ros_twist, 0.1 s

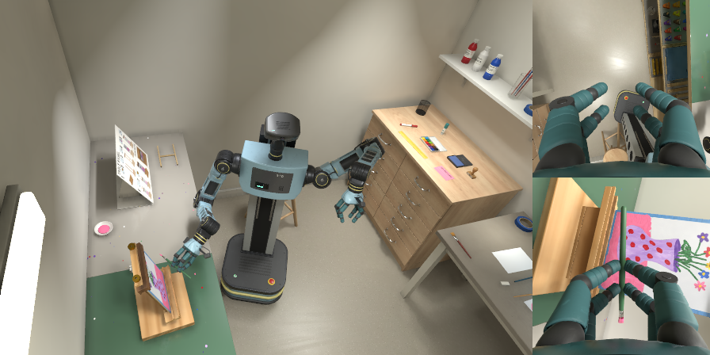R 549 -342 200, 76 -47 -46, 38 -25 89, 1, tips 19 -7 131, 19 10 131, -19 9 130, -19 -8 130. L 340 337 455, 31 -1 -95, 26 -96 9, 36, tips 19 26 131, 19 -26 131, -19 -26 131, -19 26 131. Base. Camera 1331 -36 1589, -71 1 -70, -11 99 12

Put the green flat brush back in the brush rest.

right_twist: {linear: {x: -0.110, y: -0.159, z: -0.022}, angular: {x: -0.07, y: 1.01, z: 0.50}}
right_gripper: {position: 0.000}
right_thumb: {thumb_x: 0.000, thumb_y: 0.000, thumb_z: 0.000}
right_index: {index_x: 0.000, index_y: 0.000, index_z: 0.000}
right_middle: {middle_x: 0.000, middle_y: 0.000, middle_z: 0.000}
right_ring: {ring_x: 0.000, ring_y: 0.000, ring_z: 0.000}
left_twist: {linear: {x: 0.000, y: 0.000, z: 0.000}, angular: {x: 0.00, y: 0.00, z: 0.00}}
left_gripper: {position: 0.036}
left_thumb: {thumb_x: 0.000, thumb_y: 0.000, thumb_z: 0.000}
left_index: {index_x: 0.000, index_y: 0.000, index_z: 0.000}
left_middle: {middle_x: 0.000, middle_y: 0.000, middle_z: 0.000}
left_ring: {ring_x: 0.000, ring_y: 0.000, ring_z: 0.000}
cmd_vel: {linear: {x: 0.000, y: 0.000}, angular: {z: 0.00}}
